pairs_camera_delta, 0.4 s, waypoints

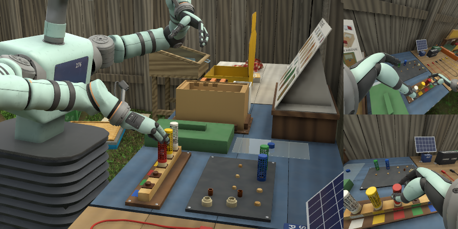R -28 64 1151, 49 55 67, 71 20 -68, 16, tips 13 20 104, 13 59 105, 5 37 62. L 44 -226 1331, -37 80 -48, -92 -23 32, 81, tips 13 10 103, 18 -89 104, 3 -89 105. Base. Camera 1351, 0 -96 -29

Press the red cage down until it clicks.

R: position x=+0 y=+0 z=-1 grip=-8 thumb thumb_x=+0 thumb_y=+5 thumb_z=+0 index index_x=+0 index_y=-5 index_z=+0 middle middle_x=+0 middle_y=+0 middle_z=-1 | L: position x=+0 y=+0 z=+0 | base forward=+0 left=+0 turn_left=+0.0
